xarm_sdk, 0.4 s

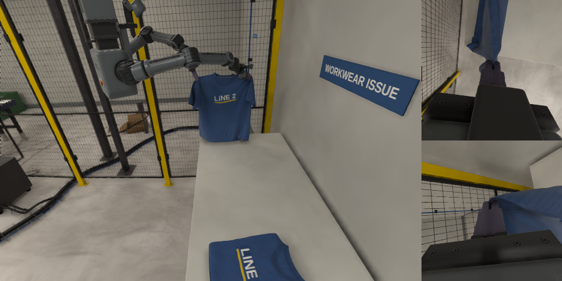R 860 -315 1365, 82 11 -56, -40 -58 -71, 3. L 540 -90 1369, 26 -22 -94, -56 -83 3, 3. Base. Camera -219 -1438 1713, 46 73 -49, 83 -56 -5
right.set_servo_cartesian([860.4, -315.5, 1365.4, -128.3, -25.8, -63.2])
right.set_gripper_position(23)
left.set_servo_cartesian([539.8, -89.7, 1369.2, 177.9, -19.8, -33.5])
left.set_gripper_position(23)
base.move(0.0, 0.0, 0.0)

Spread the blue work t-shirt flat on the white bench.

right.set_servo_cartesian([832.2, -357.3, 1316.1, -128.2, -25.8, -63.1])
right.set_gripper_position(0)
left.set_servo_cartesian([510.9, -131.1, 1319.1, 176.6, -19.7, -33.0])
left.set_gripper_position(3)
